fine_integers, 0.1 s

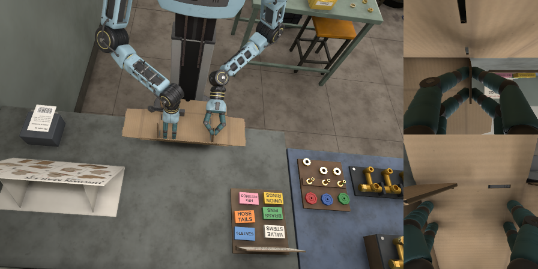R 377 -64 16, 0 0 -100, -100 -1 0, 105, tips 19 -61 132, 19 60 132, -19 60 132, -19 -60 132. L 411 117 54, 85 1 -53, -1 100 0, 0, tips 18 5 130, 19 -7 130, -19 -7 130, -19 5 130. Base. Camera 946 -26 1062, -45 8 -89, -5 99 12
37725,-6424,1567,-22290,22126,43,10481,1854,-6114,13153,1857,5987,13170,-1857,6006,13189,-1857,-6020,13166,41126,11660,5399,-88,21347,94,0,1827,525,12971,1857,-707,12976,-1857,-708,13026,-1857,534,12995,0,0,0

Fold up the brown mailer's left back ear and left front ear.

37705,-6518,1149,-22261,22207,56,10527,1866,-6113,13158,1857,5988,13217,-1857,6083,13165,-1857,-5985,13206,42426,11736,5712,-187,23590,66,3,1826,278,12822,1857,-258,12727,-1857,-264,12778,-1857,134,12745,0,3,2
